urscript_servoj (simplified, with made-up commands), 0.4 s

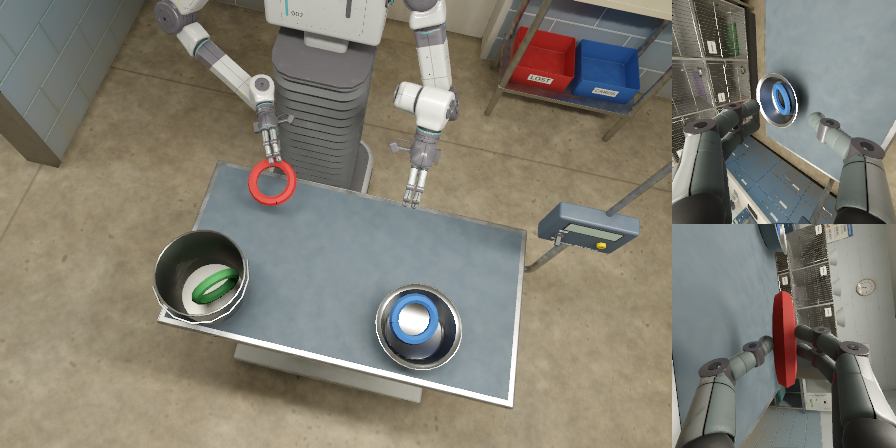R joints 4 45 -62 116 -65 -37 107, 429 -51 140, 88 43 -20, 25 -7 97, 21, tips 0 -19 144, 12 20 146, -12 20 146. L joints 21 24 -5 129 22 -105 20, 545 345 324, 64 0 -77, -77 -1 -64, 54, tips 0 37 146, 12 -34 147, -12 -35 146. Torso joints 403. Camera 1160 231 1445, -40 -4 -91, -22 97 5
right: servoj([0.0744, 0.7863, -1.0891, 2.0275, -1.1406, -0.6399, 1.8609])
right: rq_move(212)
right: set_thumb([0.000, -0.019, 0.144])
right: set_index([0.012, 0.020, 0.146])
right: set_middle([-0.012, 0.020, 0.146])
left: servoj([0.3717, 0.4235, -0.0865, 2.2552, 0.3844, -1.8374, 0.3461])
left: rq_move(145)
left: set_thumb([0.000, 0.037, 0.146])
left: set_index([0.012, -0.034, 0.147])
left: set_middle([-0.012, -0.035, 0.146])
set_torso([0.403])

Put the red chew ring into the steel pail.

right: servoj([0.2273, 0.7084, -1.0473, 2.1953, -0.6093, -0.9181, 1.5718])
right: rq_move(241)
right: set_thumb([0.000, 0.010, 0.130])
right: set_index([0.012, -0.004, 0.136])
right: set_middle([-0.012, -0.004, 0.136])
left: servoj([0.3704, 0.4235, -0.0861, 2.2558, 0.3843, -1.8369, 0.3460])
